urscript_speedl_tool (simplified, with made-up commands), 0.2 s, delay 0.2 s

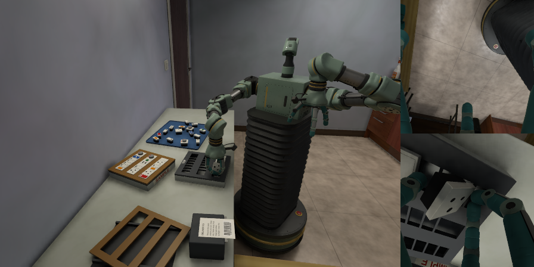R 64 603 857, 2 100 1, -31 1 -95, 41, tips 0 -61 146, 12 7 148, 0 10 143. L 447 364 840, 0 100 0, -70 0 72, 142, tips 0 82 147, 71 -41 147, -71 -41 147. Base. Camera 658, -1 43 90, 100 1 0

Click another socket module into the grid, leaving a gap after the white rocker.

right: speedl(in_tool([0.000, -0.002, -0.001, 0.00, 0.00, 0.00]), a=5)
right: rq_move(199)
right: set_thumb([0.000, 0.038, 0.005])
right: set_index([0.005, -0.001, 0.000])
right: set_middle([0.000, 0.000, 0.000])
left: speedl(in_tool([0.000, 0.000, 0.000, 0.00, 0.00, 0.00]), a=5)
left: rq_move(0)
left: set_thumb([0.000, 0.000, 0.000])
left: set_index([0.000, 0.000, 0.000])
left: set_middle([0.000, 0.000, 0.000])
set_base([0.000, 0.000, 0.00])
